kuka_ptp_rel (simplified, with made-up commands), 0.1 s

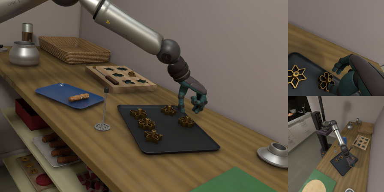R joints 29 66 -14 48 37 30 -33, 709 -406 65, 6 -3 -100, 91 -40 7, 34, tips 15 22 125, 23 71 125, 6 71 125, -10 40 66, -21 39 59. Torso joints 700. Base. Camera -30 -936 412, 65 68 -34, 75 -64 15

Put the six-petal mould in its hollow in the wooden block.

PTP_REL {A1 -0.02, A2 0.05, A3 -0.01, A4 -0.05, A5 -0.03, A6 0.00, A7 0.06}
